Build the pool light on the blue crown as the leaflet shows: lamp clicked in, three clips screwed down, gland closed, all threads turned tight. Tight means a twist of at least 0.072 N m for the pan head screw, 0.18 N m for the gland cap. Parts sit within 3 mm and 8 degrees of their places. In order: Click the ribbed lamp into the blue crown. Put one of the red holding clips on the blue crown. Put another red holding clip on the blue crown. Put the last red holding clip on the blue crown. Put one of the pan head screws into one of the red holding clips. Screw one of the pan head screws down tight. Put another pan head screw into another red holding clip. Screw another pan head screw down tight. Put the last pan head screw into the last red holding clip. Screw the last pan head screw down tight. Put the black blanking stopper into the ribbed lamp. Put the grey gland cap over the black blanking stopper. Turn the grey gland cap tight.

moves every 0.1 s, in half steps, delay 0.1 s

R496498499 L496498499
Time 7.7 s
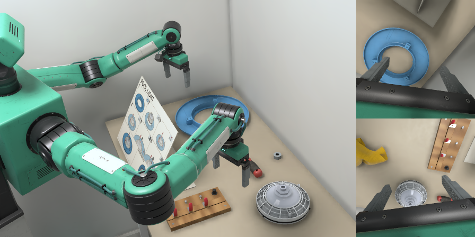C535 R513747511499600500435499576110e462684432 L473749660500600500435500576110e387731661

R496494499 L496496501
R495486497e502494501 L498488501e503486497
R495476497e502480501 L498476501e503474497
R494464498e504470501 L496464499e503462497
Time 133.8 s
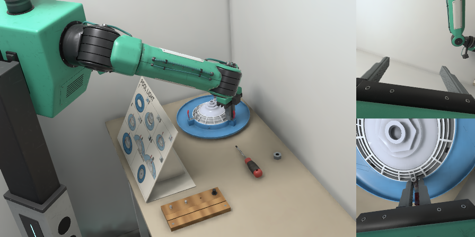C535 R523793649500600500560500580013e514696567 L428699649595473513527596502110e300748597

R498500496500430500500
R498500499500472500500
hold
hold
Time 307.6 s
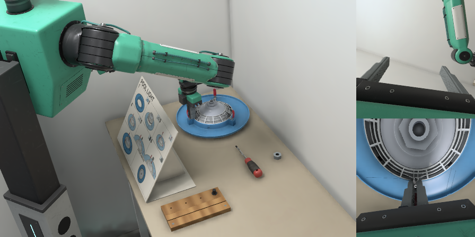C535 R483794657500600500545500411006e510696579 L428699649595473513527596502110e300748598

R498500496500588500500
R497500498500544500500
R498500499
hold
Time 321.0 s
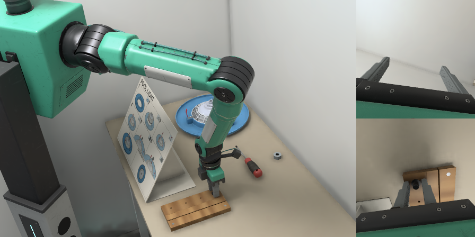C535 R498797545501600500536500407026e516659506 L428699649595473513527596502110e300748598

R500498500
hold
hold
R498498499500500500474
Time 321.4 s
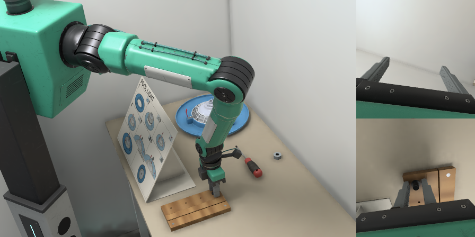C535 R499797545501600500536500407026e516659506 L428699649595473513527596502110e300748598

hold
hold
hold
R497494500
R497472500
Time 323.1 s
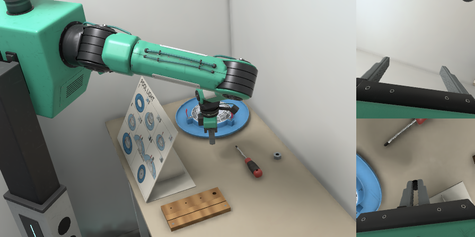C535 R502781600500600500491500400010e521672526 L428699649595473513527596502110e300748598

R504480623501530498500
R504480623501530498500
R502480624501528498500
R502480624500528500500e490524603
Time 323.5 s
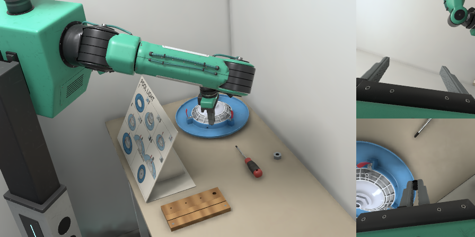C535 R503777626500600500469500405010e521680544 L428699649595473513527596502110e300748597

R504480623502530501500
R504482618503530500500
R501484609501526498500
R501494582501520498500
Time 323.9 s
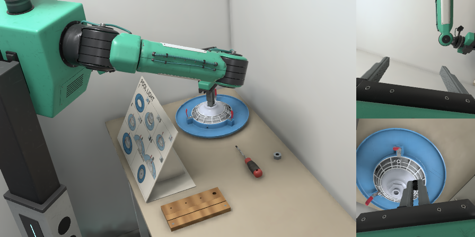C535 R504774652499600500450499414010e518686565 L428699649595473513527596502110e300748598

R500506552501512498500
R499508522500506500500
R498502506
hold
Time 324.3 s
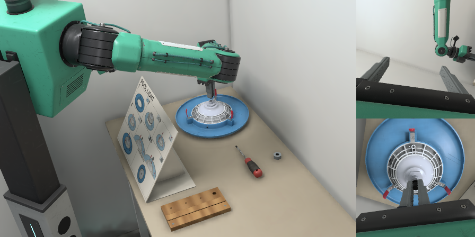C535 R505774665500600500441499419010e514689577 L428699649595473513527596502110e300748597

hold
hold
hold
hold
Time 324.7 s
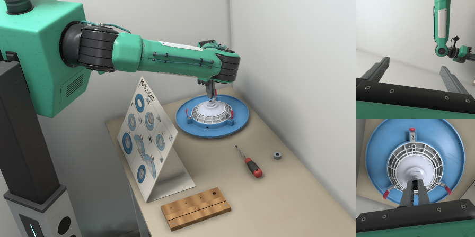C535 R505775665499600500441499419010e514689577 L428699649595473513527596502110e300748597

R496496499
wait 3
R497504500
R497508500
R497510500
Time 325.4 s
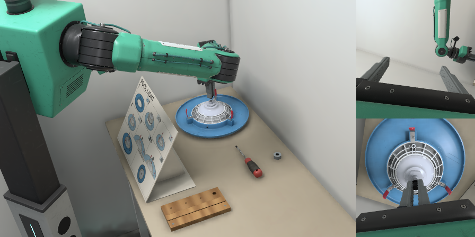C535 R504775665499600500441499419010e514689577 L428699649595473513527596502110e300748597

R499508502
R497506500
hold
hold
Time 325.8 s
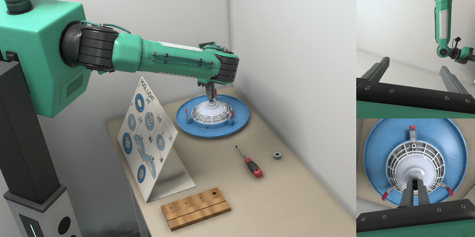C535 R504777665499600500441499419010e513690578 L428699649595473513527596502110e300748597

hold
R500498497
R500500497
R498504499
R497508500
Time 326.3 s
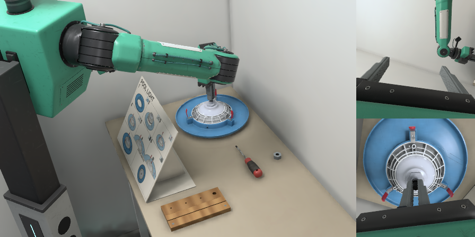C535 R505778665499600500441499419010e514690578 L428699649595473513527596502110e300748597

R497510498
R497508498
R498508499
R500508497
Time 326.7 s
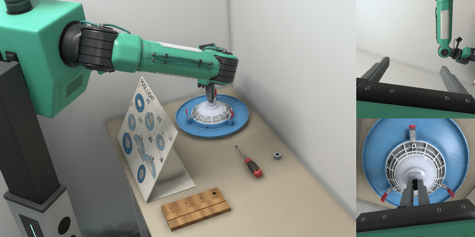C535 R504779665499600500441500419010e513691578 L428699648595473513527596502110e300748597

hold
hold
R498496499501500498538
hold
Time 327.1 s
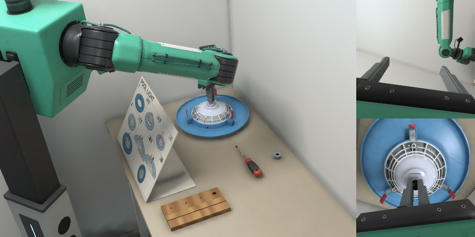C535 R505780665499600500441499419011e513691578 L428699649595473513527596502110e300748597

hold
hold
R497494498
R498474496
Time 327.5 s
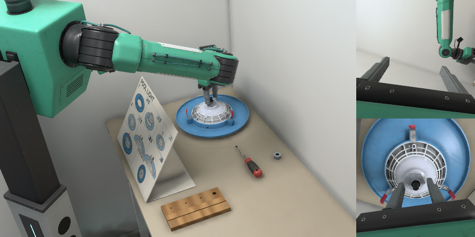C535 R505780665500600500441500419048e513691578 L428699649595473513527596502110e300748597

R502456487
R517462456e523472460
R532482424500506500500
R546500400500530500500
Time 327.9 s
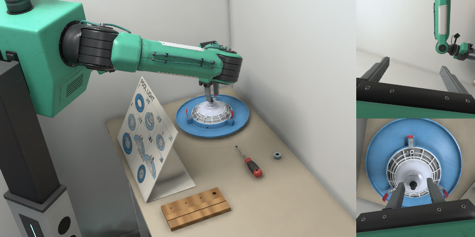C535 R507774659500600500441500419048e516688573 L428699649595473513527596502110e300748597

R552514392500560500500
R555522395500582500500
R556524400500594500500
R553522412500598500500e504486432
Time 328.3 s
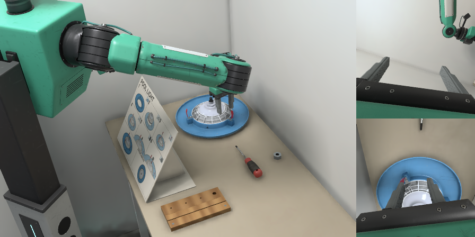C535 R519777637500600500411500455048e520684554 L428699648595473513527596502110e300748598

R553520418500598500500e503484443
R554520423500598500500
R559520424500600500500
R564520423501602498500
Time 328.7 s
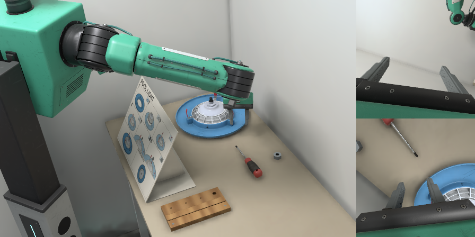C535 R531782620500600500403500525048e520682540 L428699649595473513527596502110e300748598

R571522421501600498500
R578524418500594500500
R585524418500584500500
R584524423500550500500
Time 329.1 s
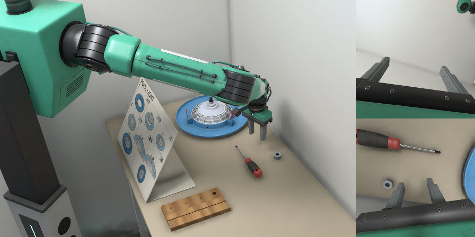C535 R547787603500600500443500582048e520680531 L428699648595473513527596502110e300748598

R579526431501518498500e500504497
R555534453
R525538479
R505528493
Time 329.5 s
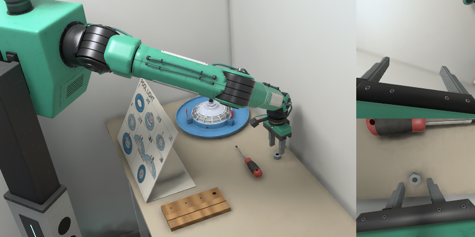C535 R562794591500600501456500590048e519681530 L428699648595473513527596502110e300748598

hold
hold
hold
R494508501499500502500
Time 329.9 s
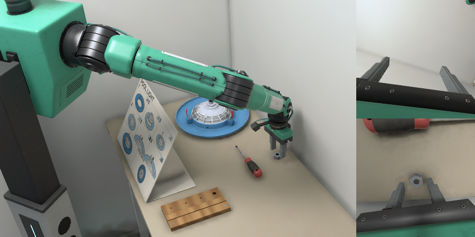C535 R562797591501600501455500589048e519684531 L428699649595473513527596502110e300748598

R495518504
R495524504
R497520500
R497512498
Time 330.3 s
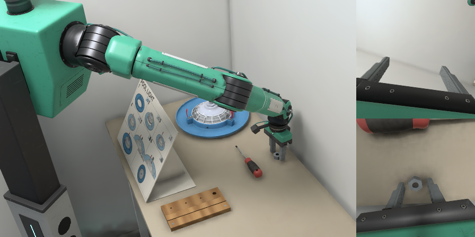C535 R562801591500600500455500589048e518686533 L428699649595473513527596502110e300748598

hold
R498496499
hold
hold
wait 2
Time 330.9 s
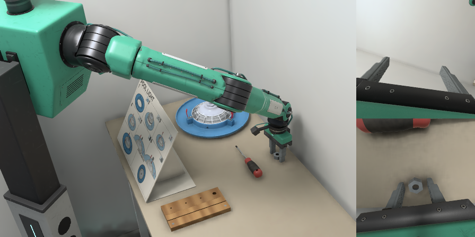C535 R562802591500600500455500589048e518688534 L428699649595473513527596502110e300748598

R499496502
hold
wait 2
R497496498500500500460
R497496498500500500460
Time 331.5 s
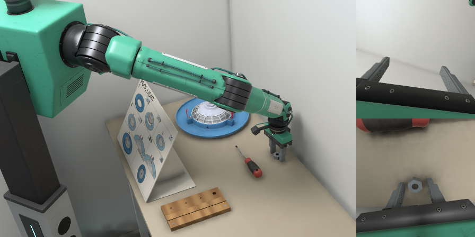C535 R562802592500600500455500589048e518688534 L428699649595473513527596502110e300748598

R498496499500500500460
R498498499500500500473
hold
hold
R496482499
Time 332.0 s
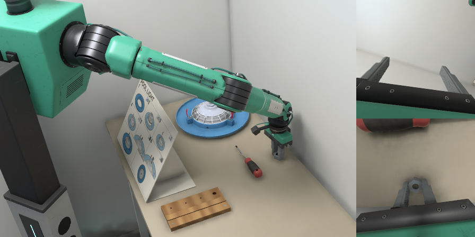C535 R562802591500600500455500590027e518688534 L428699649595473513527596502110e300748598

R496454499
R481434513
R450432536
R424442559500486500500
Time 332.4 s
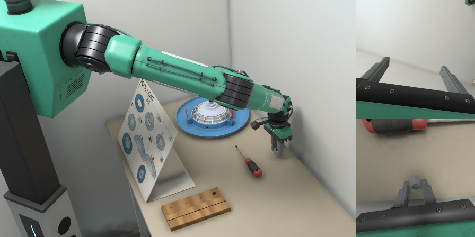C535 R561795592500600500456500590026e519683531 L428699649595473513527596502110e300748598

R411456574500460500500e507488515
R410468578500434500500
R416474577499414502500
R425476574499404502500
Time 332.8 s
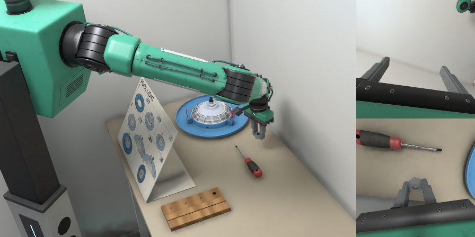C535 R544785607500600500433500575026e520679532 L428699649595473513527596502110e300748598

R433478570500400500500
R437478568500400500500
R443478567500400500500e503508551
R446478569500402500500e502506556
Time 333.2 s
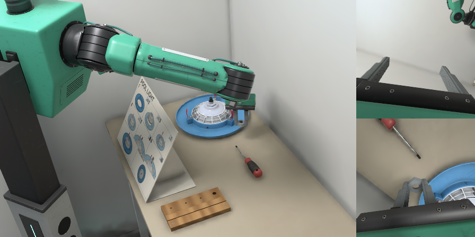C535 R530781622500600500401500512026e520682540 L428699649595473513527596502110e300748598

R446478572500400500500e499508560
R448478573500400500500e496508564
R451476576500400500500e495506565
R452478574500400500500e493506569
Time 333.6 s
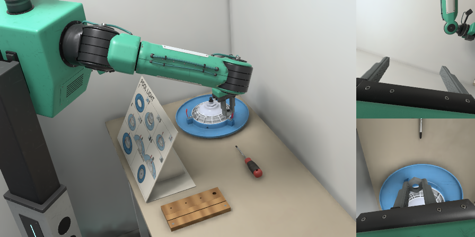C535 R519777637500600500418500443026e520683552 L428699649595473513527596502110e300748598

R454478575500400500500e491504572
R456480576500400500500e488502575
R459482579500400500500
R465492571500410500500
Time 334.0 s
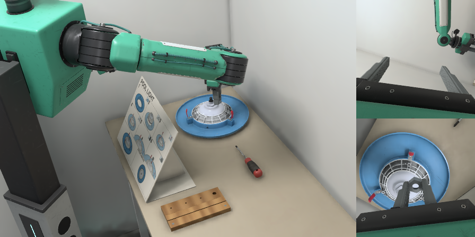C535 R510773653500600500477500403026e519684567 L428699649595473513527596502110e300748598

R473504555500432500500
R481510533500456500500
R491504513
R497500500503494500500
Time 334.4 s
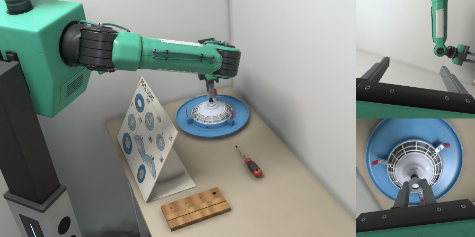C535 R504773665500600499527499404026e515685579 L428699649595473513527596502110e300748597

hold
R497498498500500500500
hold
hold
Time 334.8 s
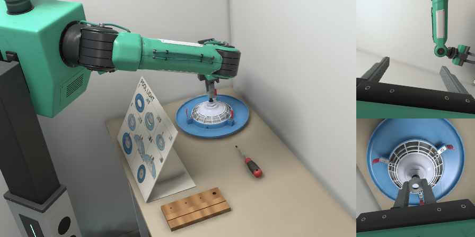C535 R504773666500600500530500405026e515686579 L428699648595473513527596502110e300748597

R497506498
R497516498
R497520498
R498516499
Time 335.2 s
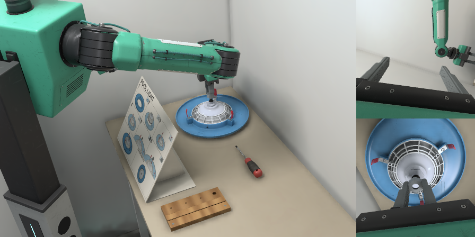C535 R504775666500600500530500405026e515686579 L428699649595473513527596502110e300748598

R498510499
hold
hold
hold
